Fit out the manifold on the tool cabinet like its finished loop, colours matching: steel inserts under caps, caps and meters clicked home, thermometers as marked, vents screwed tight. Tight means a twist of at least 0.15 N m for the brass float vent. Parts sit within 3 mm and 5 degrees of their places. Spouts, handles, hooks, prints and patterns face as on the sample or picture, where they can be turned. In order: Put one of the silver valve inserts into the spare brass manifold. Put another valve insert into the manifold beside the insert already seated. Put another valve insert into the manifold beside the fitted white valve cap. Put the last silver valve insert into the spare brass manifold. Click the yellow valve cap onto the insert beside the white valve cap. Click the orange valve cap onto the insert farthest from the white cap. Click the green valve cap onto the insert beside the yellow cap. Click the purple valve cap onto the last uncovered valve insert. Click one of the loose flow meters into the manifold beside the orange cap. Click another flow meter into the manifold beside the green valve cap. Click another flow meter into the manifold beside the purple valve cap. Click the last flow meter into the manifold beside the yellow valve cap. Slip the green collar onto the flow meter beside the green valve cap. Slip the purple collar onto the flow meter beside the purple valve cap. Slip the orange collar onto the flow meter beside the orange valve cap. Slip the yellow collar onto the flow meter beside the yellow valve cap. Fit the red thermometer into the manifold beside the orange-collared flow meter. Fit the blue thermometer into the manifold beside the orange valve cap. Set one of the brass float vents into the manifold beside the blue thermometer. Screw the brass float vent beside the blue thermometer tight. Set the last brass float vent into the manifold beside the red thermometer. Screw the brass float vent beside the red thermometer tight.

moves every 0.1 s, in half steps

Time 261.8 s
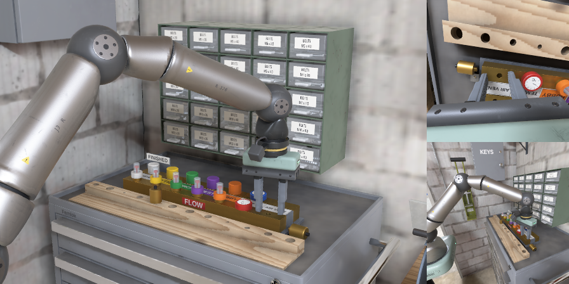C516 R529613511500600500406500533037e450526477

R500500500500416500500
R500500500500396500500
R500500500500392500500
R500500500500392500500
R501498498498392499500
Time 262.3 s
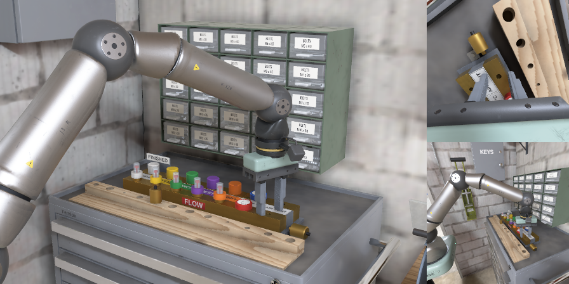C516 R529613511500600500420500440037e454524471

R500500500498392499500
R500500500499392502500
R500500500499392502500
R502500501500392500500
R500500500500392500500
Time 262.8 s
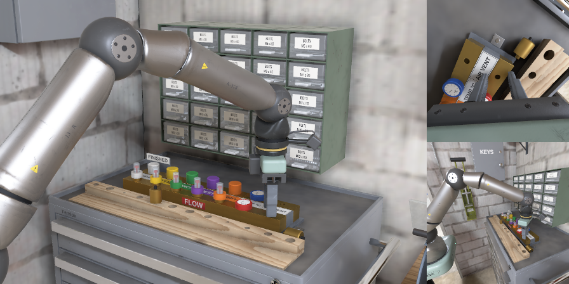C516 R529613511500600500500500400037e458523465

R500500500500392500500
R500500500500392500500
R500500500499392502500
R500500500499392502500
R500500500500392500500
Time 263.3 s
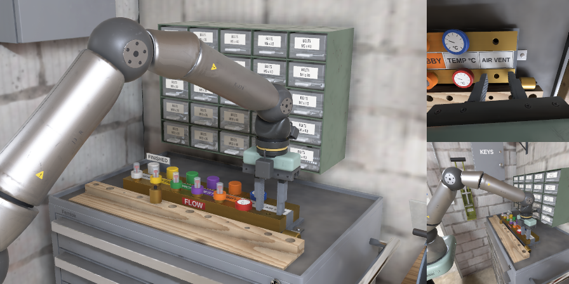C516 R529613511500600500591500458037e463522459

R500500500500392500500
R500500500498392499500
R500502500498392499500
R500500500500392500500
R500500500500392500500
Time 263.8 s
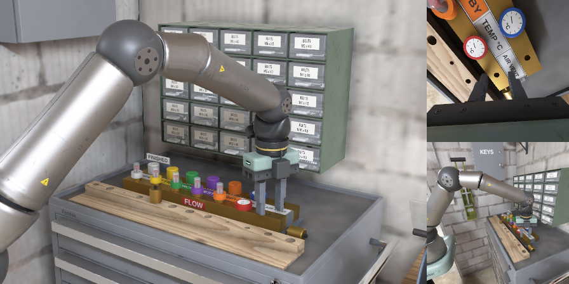C516 R529613511500600500583500556037e468523453

R500500500500392500500e522506474
R500500500500392500500
R501500498500392500500
R500500500500392500500
R500500500500392500500
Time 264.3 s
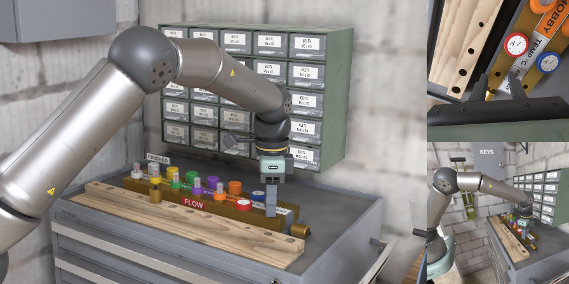C516 R529613511500600500495500600037e473525447

R500500500500392500500
R499500502500398500500
R500500500500434500500
R500500500500476500500
hold
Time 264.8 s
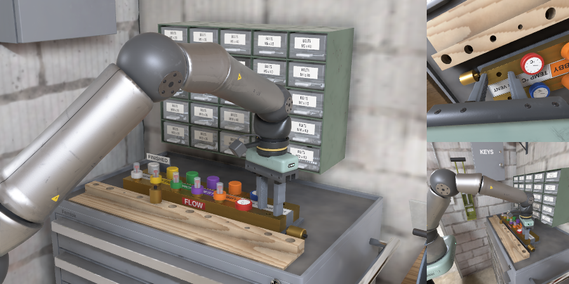C516 R529613511500600500439500579037e477527443

R500502500500500500495
hold
R500500500500500500495
hold
R500500500500500500495
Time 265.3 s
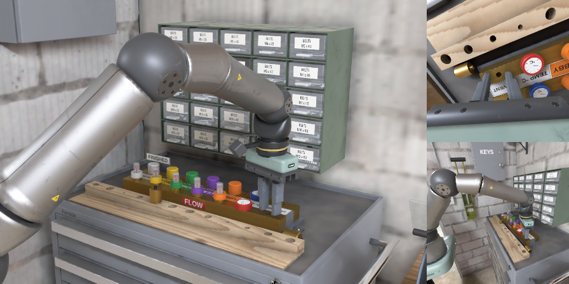C516 R529613511500600500439500579022e477527443

hold
R500500500500502500495
hold
R500500500500500500495
hold
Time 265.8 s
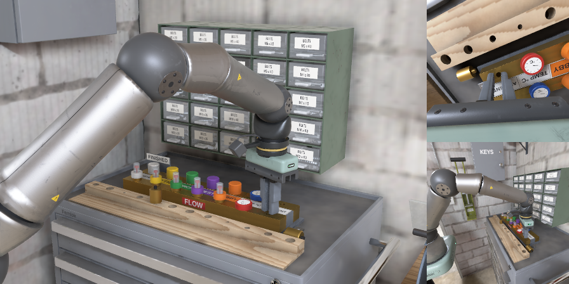C516 R529613511500600500439500579012e477527443

R500500500500500500496
hold
R500500500500500500497
hold
hold
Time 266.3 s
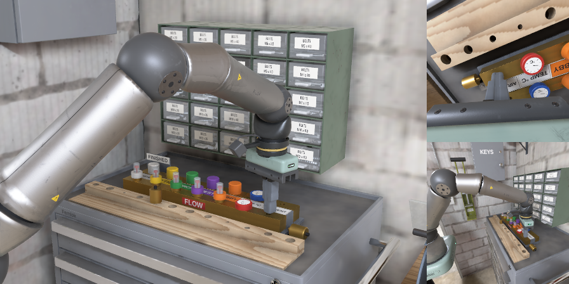C516 R529613511500600500439500579000e477527443

hold
hold
hold
hold
R500500500500544500500
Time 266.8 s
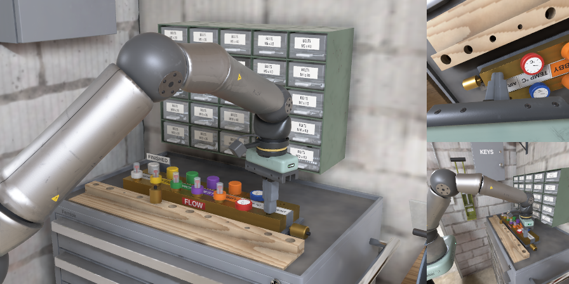C516 R529614511500600500443500582000e477527443

R500500500500590500500
R499498502500606500500
R500500500500606500500
R500500500500606500500
R500500500500606500500
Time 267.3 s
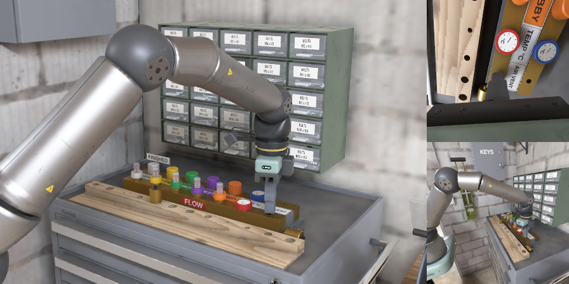C516 R529613511500600500538500593000e472524448

R500500500500606500500
R500500500500606500500
R500500500500606500500
R500500500500606500500
R500500500501606498500
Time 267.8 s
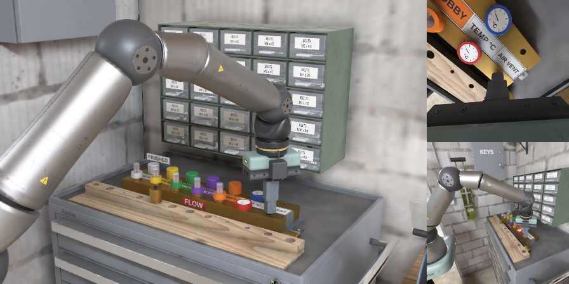C516 R529614511500600500598500517000e467523454

R500500500501606498500
R500500500502606501500
R500500500502606501500
R500500500500606500500
R500500500500606500500
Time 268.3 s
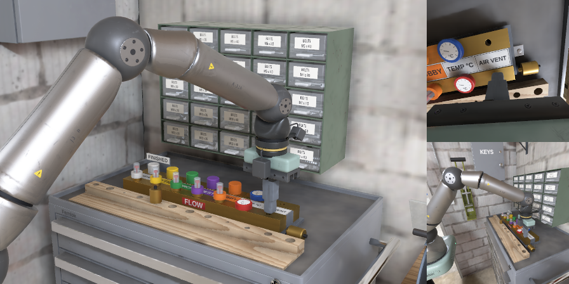C516 R529613511500600500567500426000e462522460

R500502500500606500500
R498502499500606500500
R497500500500606500500
R500500500500600500500
R502500501500562500500
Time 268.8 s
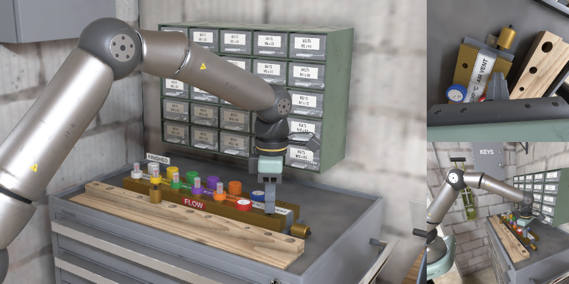C516 R529614511500600499479499402000e458523466

hold
hold
R500500500500500500500
hold
hold
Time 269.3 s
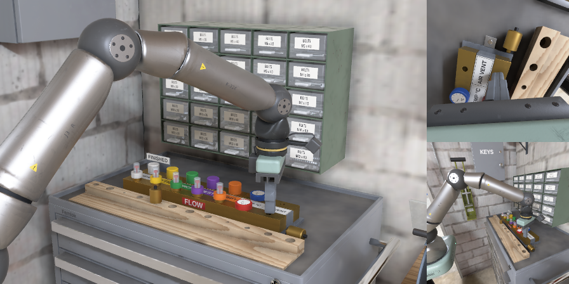C516 R529614511500600499475499403000e458523466

hold
hold
hold
hold
hold
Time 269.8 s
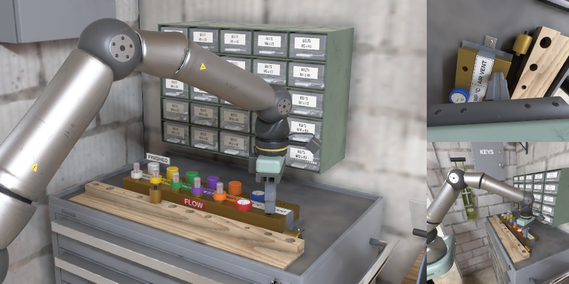C516 R529614511500600499476499403000e458523466

R500500500500508500500
R500500500501546498500
R500500500501588498500
R498500499502606501500
R500500500502610501500
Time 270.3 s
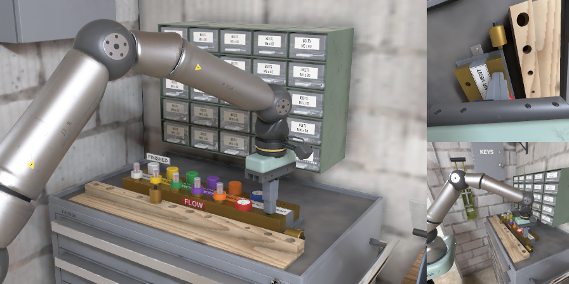C516 R529614511500600500422500438000e455524469

R500500500500610500500
R500500500500602500500
R500500500500564500500
hold
hold
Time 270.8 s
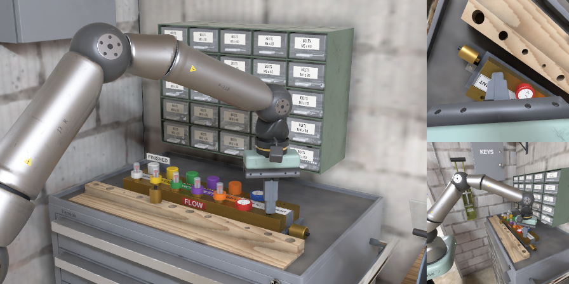C516 R529614511500600500400500493000e452525474

R500500500500500500500
hold
hold
hold
hold
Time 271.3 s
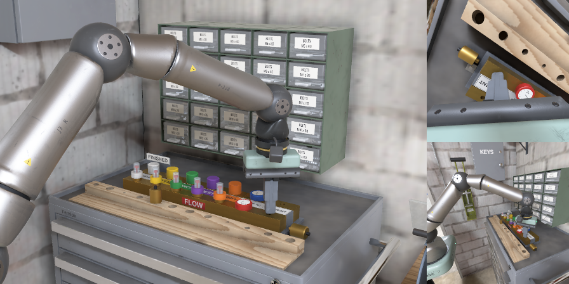C516 R529614511500600500400500493000e452525474

hold
hold
R500500500500500500537
hold
hold
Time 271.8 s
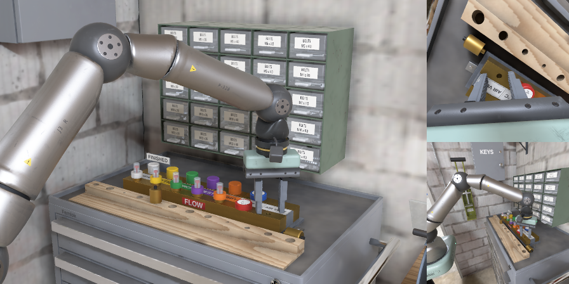C516 R529614511500600500400500493037e452525474

hold
R500500500500496500500
R500500500500464500500
R500500500500424500500
R501500498500402500500
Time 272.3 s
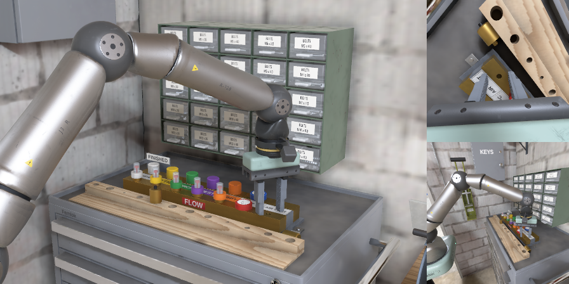C516 R529614511500600500410500456037e453525472

R501500498500398500500
R500500500500398500500
R500500500500396500500
R500500500500396500500
R500500500500398500500
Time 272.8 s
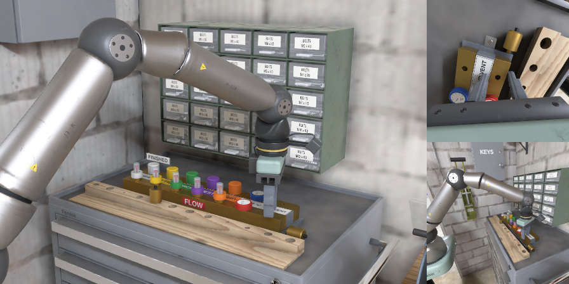C516 R529614511500600500486500401037e458523466

R500500500498398499500
R500500500498396499500
R500500500500396500500
R500500500499398502500
R500500500499398502500
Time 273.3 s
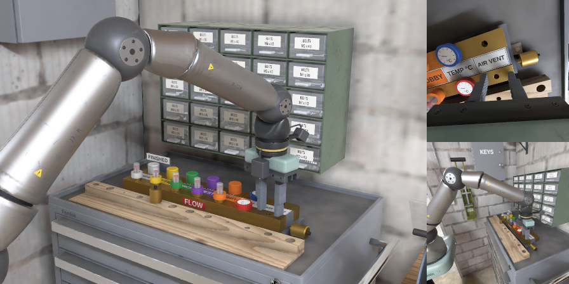C516 R529614511500600500574500433037e462522460

R500500500500396500500
R500500500500396500500
R499500502500400500500
R500500500500432500500
R501500498500474500500
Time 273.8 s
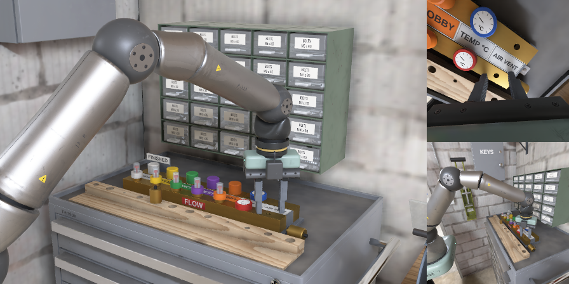C516 R529614511500600500600500507037e466522455

R500500500
R499500502500500500495
hold
R500500500500500500495
hold
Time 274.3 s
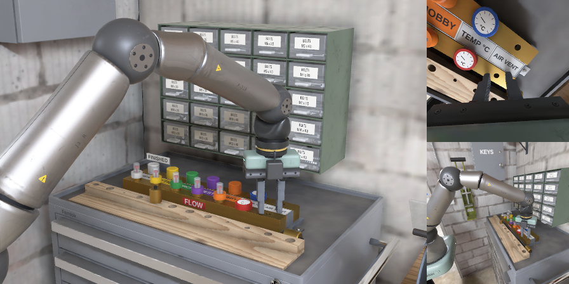C516 R529614511500600500600500507027e466522455

R500500500500500500495
hold
R500500500500500500495
hold
R500500500500500500495
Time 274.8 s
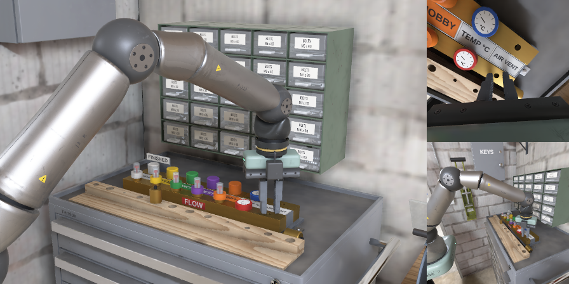C516 R529614511500600500600500507012e466523455

hold
R500500500500500500497
hold
R500500500500500500497
hold
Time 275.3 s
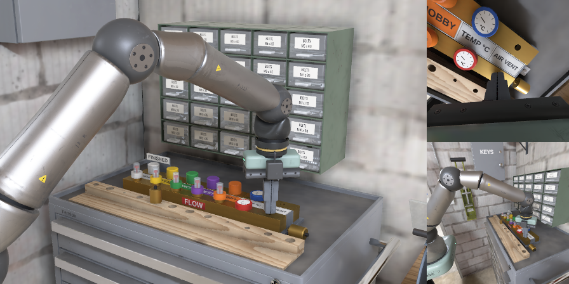C516 R529614511500600500600500507000e466523455

R500500500500504500500
R500500500500538500500
R500500500500582500500
R500500500500604500500
R500500500500610500500
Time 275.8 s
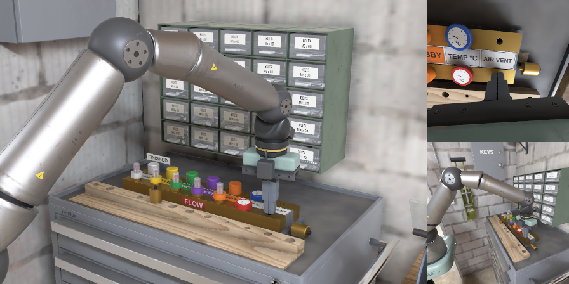C516 R529614511500600500591500457000e463522458

R500500500500612500500
R500500500500606500500
R500500500500572500500
R500500500500528500500
hold
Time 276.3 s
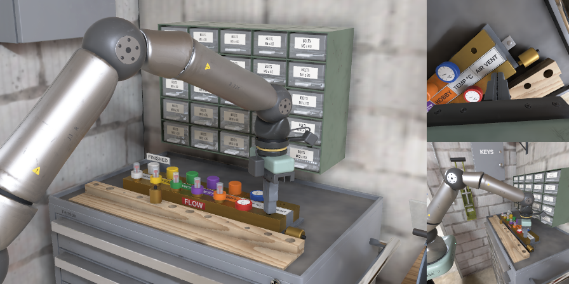C516 R529614511500600500537500407000e460522463

R500500500500500500500
hold
hold
hold
hold
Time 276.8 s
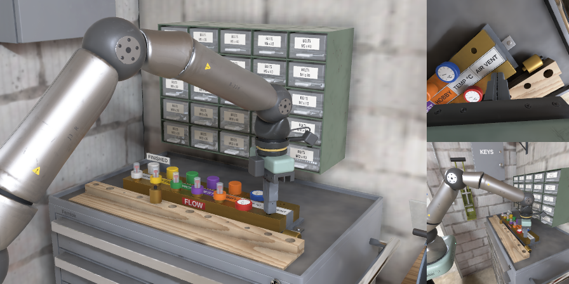C516 R529614511500600500537500407000e460522463

hold
hold
R500500500500546500500e497500503
R500500500500592500500
R500500500501610498500
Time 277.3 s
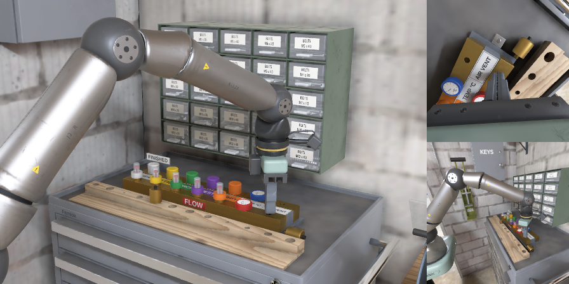C516 R529614511500600500494500400000e459523464

R500500500501610498500
R500500500500610500500
R500500500500602500500
R500500500500564500500
hold
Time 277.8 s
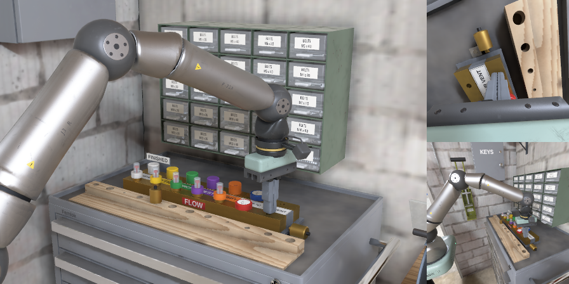C516 R529613511500600500423500436000e455524469

hold
hold
hold
hold
hold
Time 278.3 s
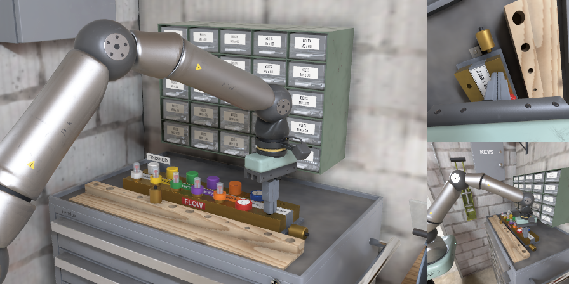C516 R529614511500600500423500436000e455524469

hold
hold
hold
R500500500500542500500
R500500500501582498500
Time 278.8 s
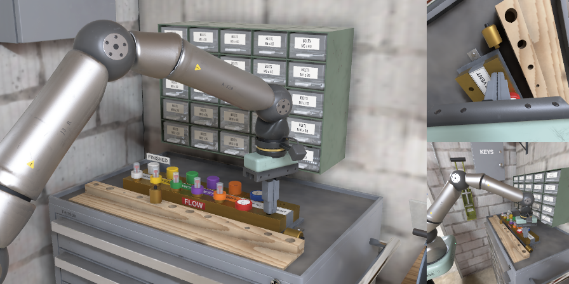C516 R529614511500600500416500446000e455524470

R500500500501594498500
R500500500500594500500
R500500500500596500500
R500500500500588500500
R500500500500554500500
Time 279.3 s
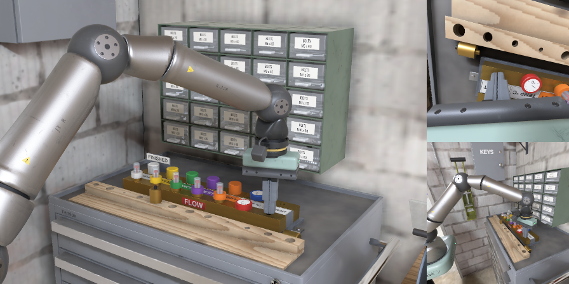C516 R529614511500600500406500535000e451526476

R502500501500518500500
hold
R498500499500500500500
hold
R500500500
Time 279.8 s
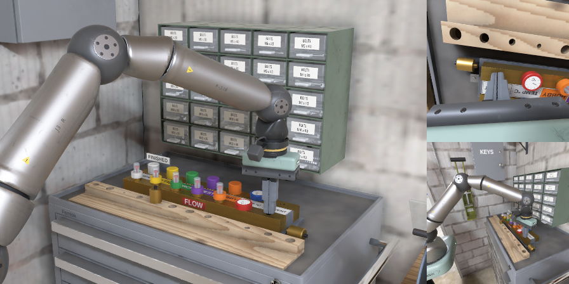C516 R529614511500600500408500538000e451526476

hold
hold
hold
hold
hold
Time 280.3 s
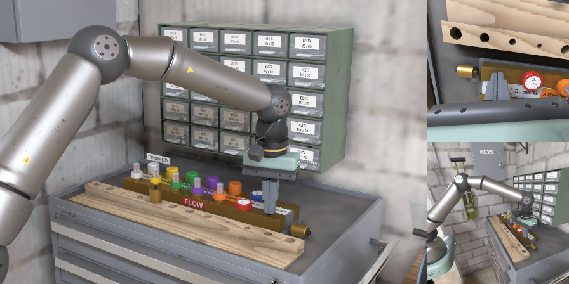C516 R529614511500600500408500538000e451526476

R500500500500500500537
hold
hold
hold
R500500500500486500500
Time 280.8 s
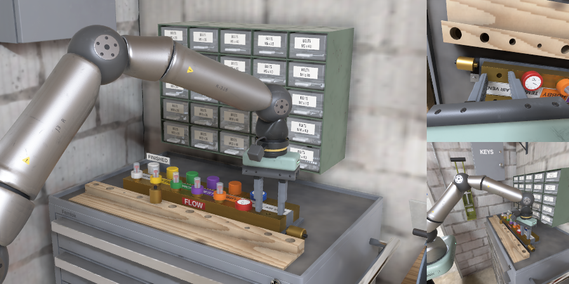C516 R529614511500600500408500538037e451526476

R500500500500446500500
R501500498500410500500
R501500498500396500500
R500500500500394500500
R499500502500392500500
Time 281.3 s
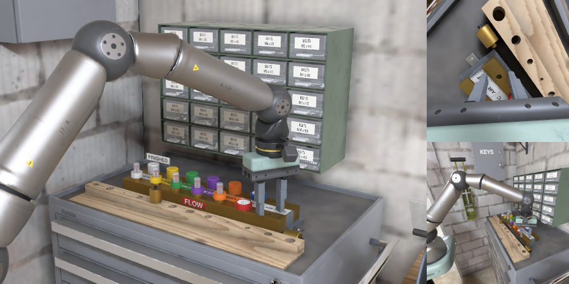C516 R529614511500600500412500453037e454524471

R500498500500392500500
R500500500500392500500
R500500500499394502500
R500500500499394502500
R500500500500392500500
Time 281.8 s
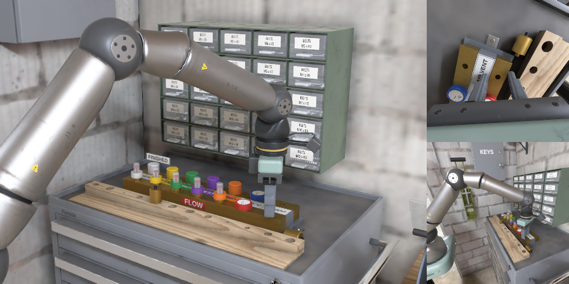C516 R529614511500600500484500401037e458523465

R500500500500392500500
R500500500500394500500
R500500500500394500500
R500500500500392500500
R500500500500392500500
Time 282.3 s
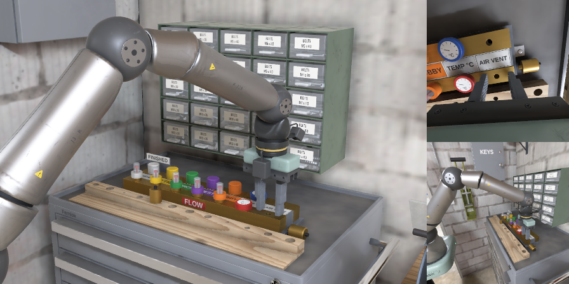C516 R529614511500600500582500443037e463522459

R500500500498394499500
R500500500498394499500
R500500500500406500500
R500500500499446502500
hold
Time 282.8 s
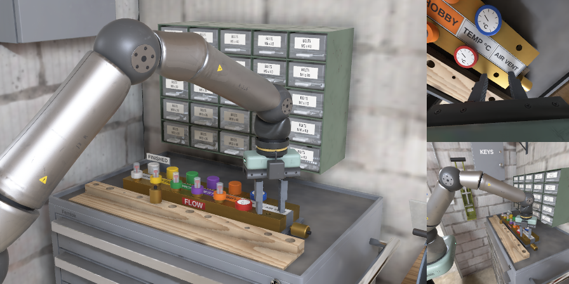C516 R529614511500600500599500513037e466523455

hold
R500500500501502498495
hold
R500500500500500500495
hold
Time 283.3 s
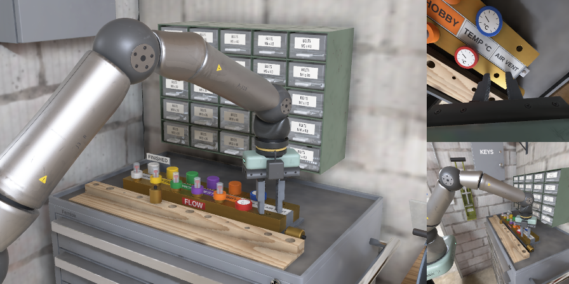C516 R529614511500600500599500513027e466522455

R500500500500500500495
R500500500
R500500500500500500495
hold
R500500500500500500495
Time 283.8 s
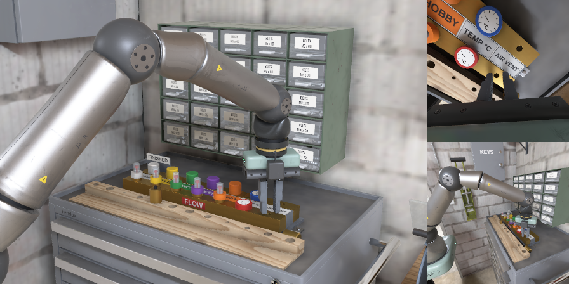C516 R529614511501600500599499513012e466522455

hold
R500500500500500500496
hold
R500500500500500500497
hold
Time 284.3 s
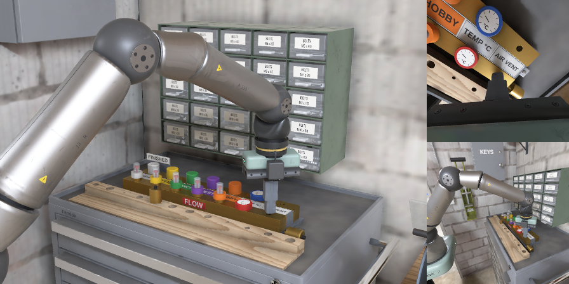C516 R529614511501600500599499513000e466522455

R500500500500514500500
R500500500500556500500
R500500500500594500500
R500500500502608501500
R500500500502610501500
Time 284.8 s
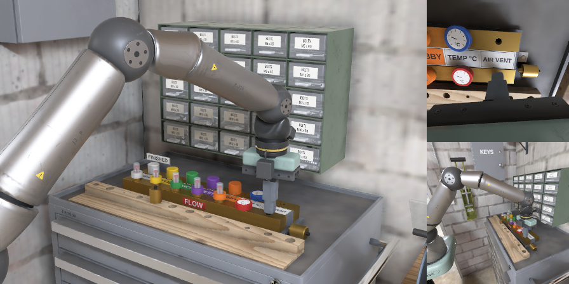C516 R529614511500600500584500446000e463522458

R500500500500610500500
R500500500500596500500
R500500500500554500500
R501500498500516500500
R500500500
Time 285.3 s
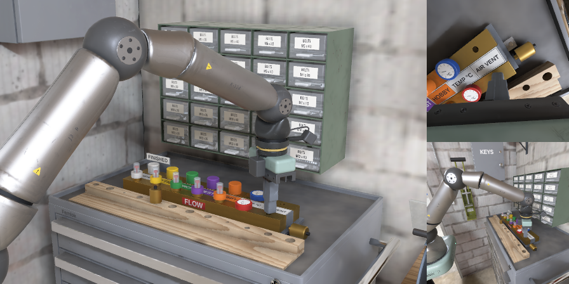C516 R529614511500600500543500410000e461522462

hold
hold
hold
hold
hold
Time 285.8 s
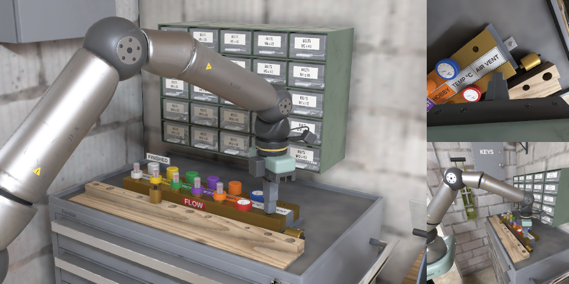C516 R529614511500600500543500410000e461522462

hold
hold
R500500500500546500500
R500500500500594500500
R500502500500608500500
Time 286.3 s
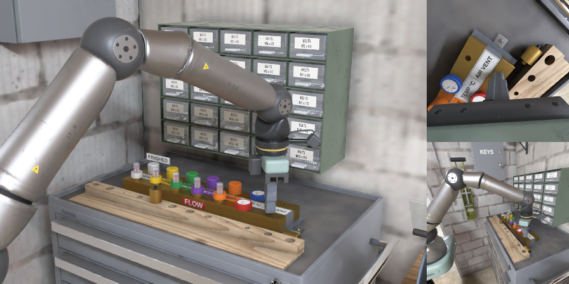C516 R529614511500600500500500400000e459523464

R500500500500610500500
R500500500500610500500
R500500500501602498500
R500500500501564498500
R500500500500524500500
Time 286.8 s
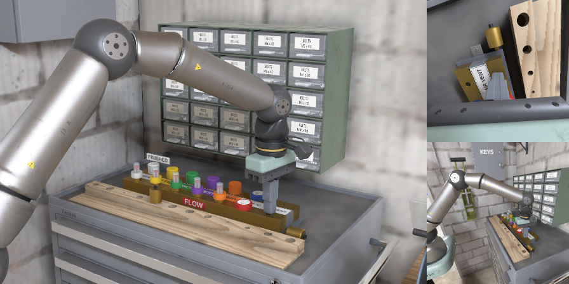C516 R529614511500600500428500430000e455523469

hold
hold
hold
hold
hold
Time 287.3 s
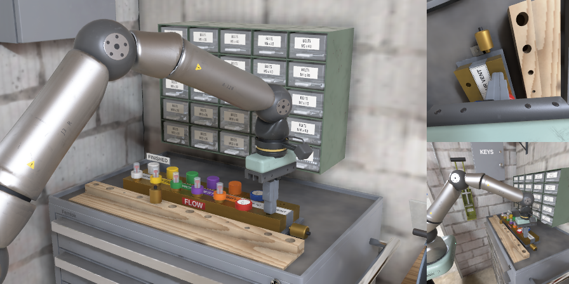C516 R529614511500600500427500431000e455524469

hold
hold
hold
R500500500500542500500
R500500500500584500500
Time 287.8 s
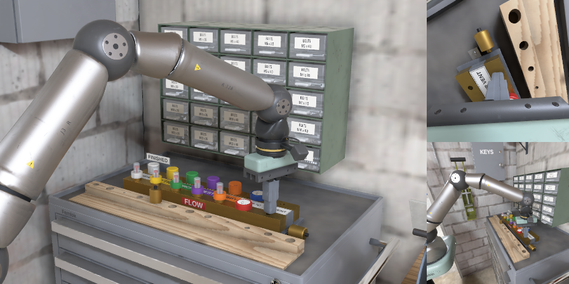C516 R529614511500600500414500449000e455524470

R500500500500600500500
R500500500500600500500
R500500500500600500500
R500500500500594500500
R500500500501558498500
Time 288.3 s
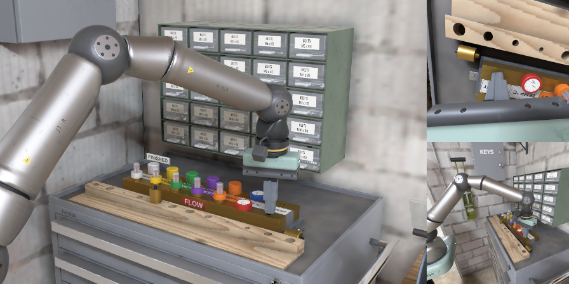C516 R529614511500600500406500535000e451526476

R500500500501520498500
hold
R500500500
hold
hold
